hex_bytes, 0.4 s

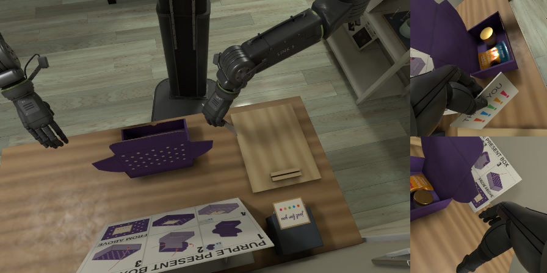R -383 623 307, 0 100 0, 53 0 -85, 81, tips 13 -10 103, 18 89 104, 3 90 105, -11 90 102, -24 88 86. L 51 666 371, 25 96 14, 74 -28 62, 0, tips 13 -34 104, 18 -45 105, 3 -44 104, -11 -42 102, -22 -42 91. Base. Camera 1636, 2 91 41, 100 -2 0

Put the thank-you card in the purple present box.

7FC7FF8028008008000008008008008008008008008008008008008008008008009294D372675E762B69FFF8008008007FE810802800800800800800800800800800800800800
